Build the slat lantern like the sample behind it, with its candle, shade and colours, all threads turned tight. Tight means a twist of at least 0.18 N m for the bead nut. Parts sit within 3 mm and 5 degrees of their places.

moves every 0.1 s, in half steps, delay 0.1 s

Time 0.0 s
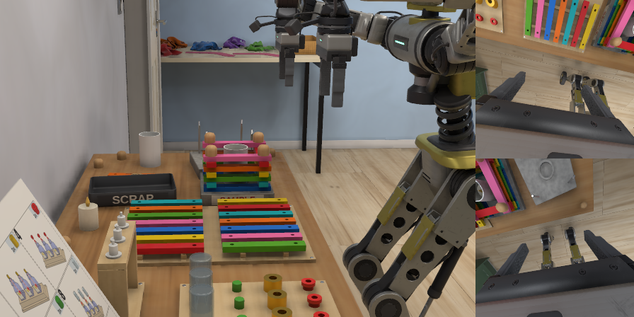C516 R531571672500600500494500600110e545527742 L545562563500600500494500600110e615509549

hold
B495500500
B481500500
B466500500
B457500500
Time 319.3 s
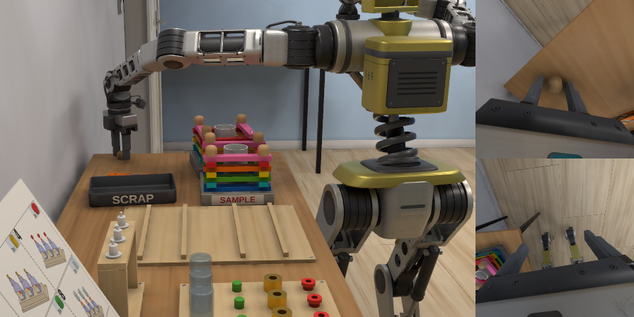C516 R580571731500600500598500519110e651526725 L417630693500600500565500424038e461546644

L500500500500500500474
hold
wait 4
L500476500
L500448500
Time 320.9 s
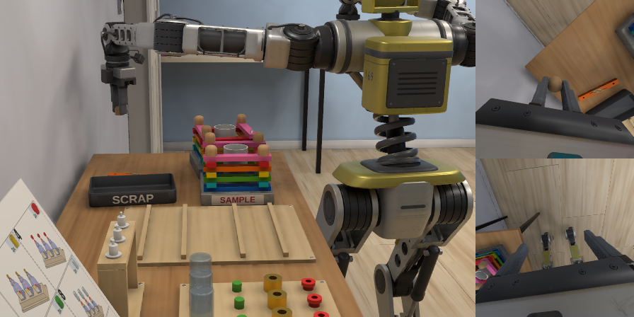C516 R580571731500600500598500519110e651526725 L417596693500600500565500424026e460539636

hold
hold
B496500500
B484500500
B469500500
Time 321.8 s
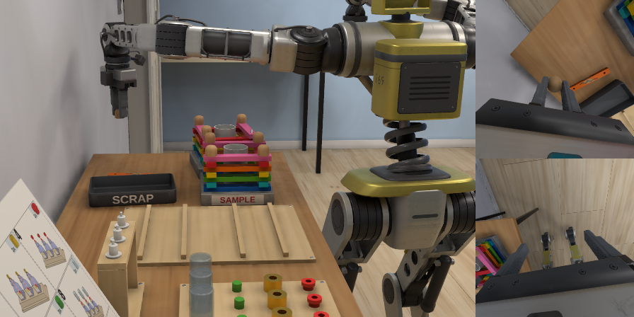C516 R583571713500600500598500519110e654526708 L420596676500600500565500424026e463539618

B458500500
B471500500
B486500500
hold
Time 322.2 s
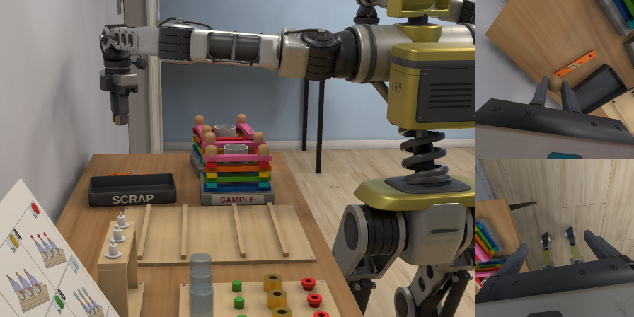C516 R587571693500600500598500519110e658526688 L424596656500600500565500424026e467539598

hold
hold
hold
hold
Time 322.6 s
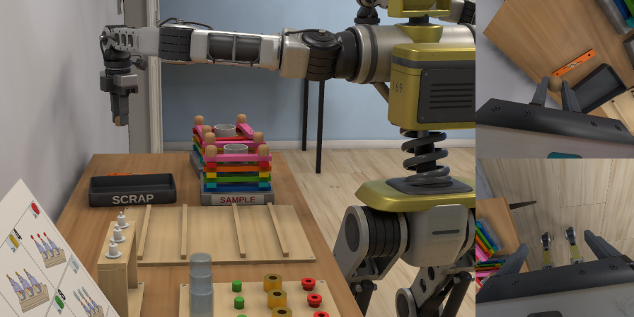C516 R587571694500600500598500519110e658526689 L423596656500600500565500424026e467539599

hold
L502478501500496500500
L504456500500490500500
L519442501500480500500
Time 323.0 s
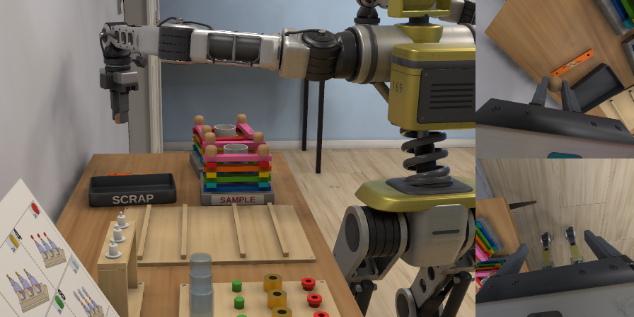C516 R587571694500600500598500519110e658526689 L424593656500600500567500426026e467538599

L536440501500470500500
L555446502500464500500
L568456503500462500500
L577466502498462499500
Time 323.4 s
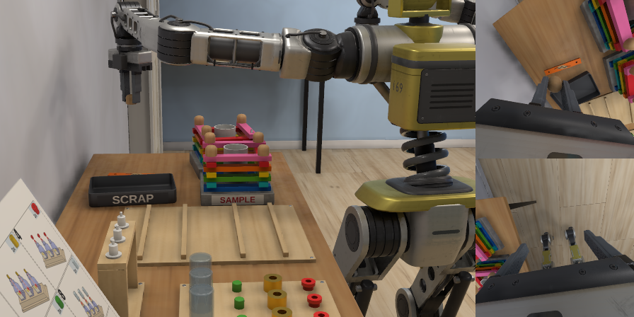C516 R587571694500600500598500519110e658526689 L433581657499600500582501443026e467538595

L581472502499462497500
L583480503501460498500
L585486504501460498500
L587492504499462497500
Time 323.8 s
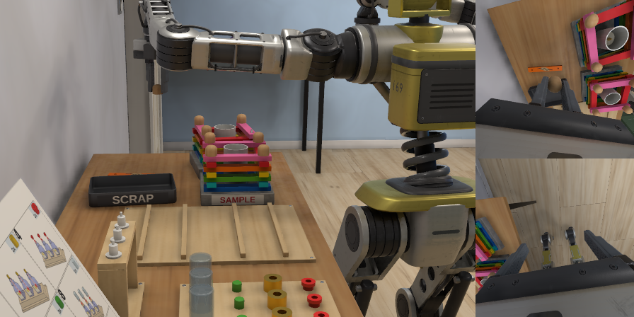C516 R587571694500600500598500519110e658526689 L453575657499600500596501473026e467540589

L587494504499462497500
L588498505499462497500
L587502504501462498500
L587506504501462498500
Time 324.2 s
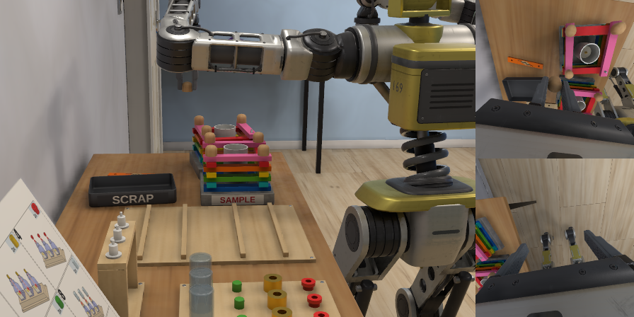C516 R587571694500600500598500519110e658526689 L469574658499600500600501498026e467540589

L587508504501460498500
L586512506499460497500
L585516504499462497500e501482520
L583522503500462500500e501480520
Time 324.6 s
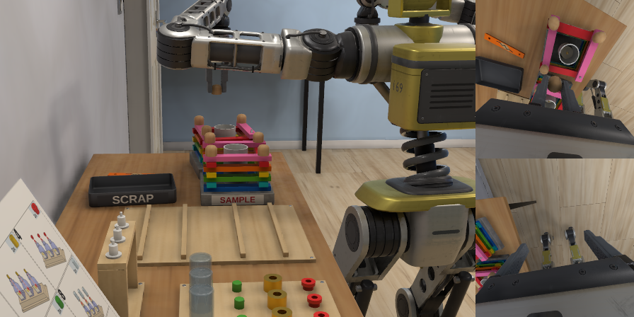C516 R587571694500600500598500519110e658526689 L488576659500600500596500527026e467539591

L580526504500462500500
L571536505501464498500
L561542503501468498500
L540540501501482498500
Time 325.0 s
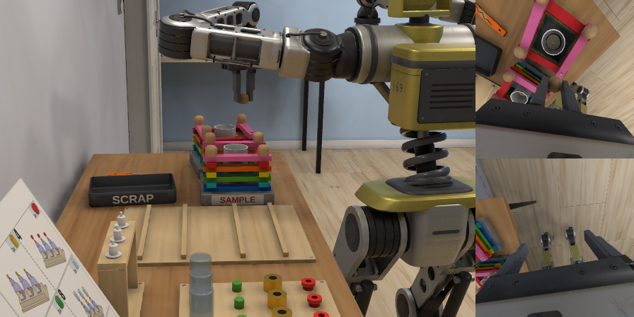C516 R587571694500600500598500519110e658526689 L504583659500600500586501552026e467535597

L519534501
L506520500500498500500
hold
hold
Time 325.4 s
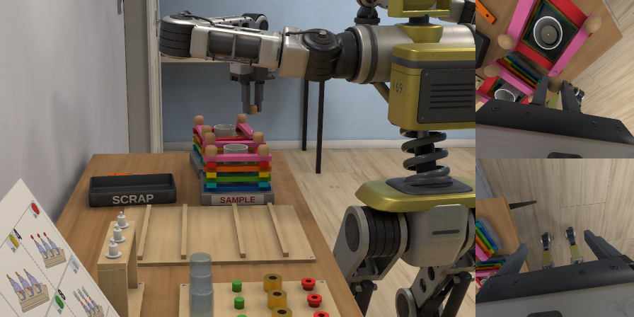C516 R587571694500600500598500519110e658526689 L509589659500600500583500556026e467535600

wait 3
L499500502
hold
L499500502
hold
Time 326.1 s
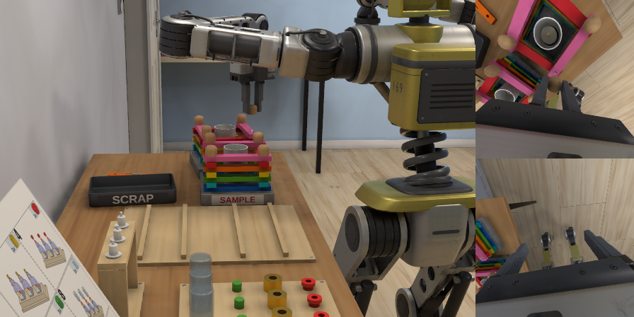C516 R587571694500600500598500519110e658526689 L509588660500600500583500556026e467535601

hold
L500522500
L500544500
L498546499501502498500
L500534500
